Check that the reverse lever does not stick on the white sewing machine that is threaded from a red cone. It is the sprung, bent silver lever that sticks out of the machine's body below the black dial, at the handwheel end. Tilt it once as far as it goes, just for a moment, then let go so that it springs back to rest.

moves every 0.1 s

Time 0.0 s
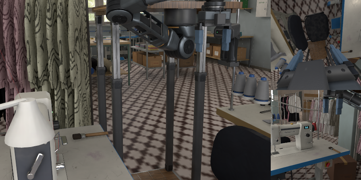C514 R566527505500600500405500469094e486488540

R500498501500500500460
R494501502500500501460
R486505503499500503460
R475510503498500505500e485513508
R464514504498500506500
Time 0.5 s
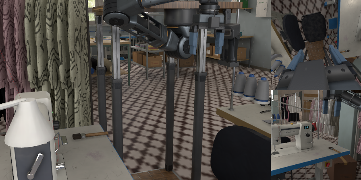C514 R558531506495600498405495469084e483491542

R455519505498500507460e475520518
R450521506497500509460e473522521
R448523505497500510460e474513529
R447523505497500510460e476504536
R447522505497500510460e478500539
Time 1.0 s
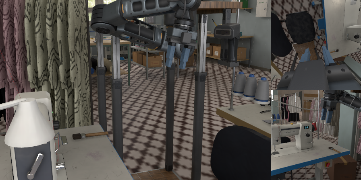C514 R532543508479598493407478469039e469499556

R447523505497500510460e481498540
R447523504497500510465e484497539
R447523504497500510500e486499537
R448523504497500509500e486505535
R448524504496500509500e487511533
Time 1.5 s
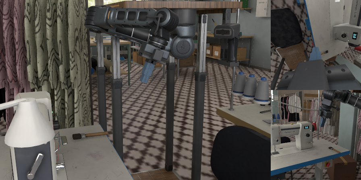C514 R504556510463592488412461471000e460499576

R448524503496500510500e488514530
R449525502497500510500e489515528
R449525502497500510500e491515526
R449525502496500510500e493514525
R450526500496500510500
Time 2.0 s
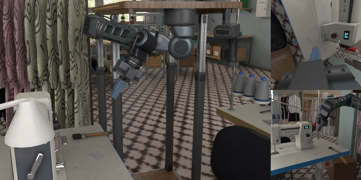C514 R476570510447583483421445474000e455507591

R451527499496500509500
R451527499496500509500
R452529498497500510500
R455528496497500509500
R460527495497500507500
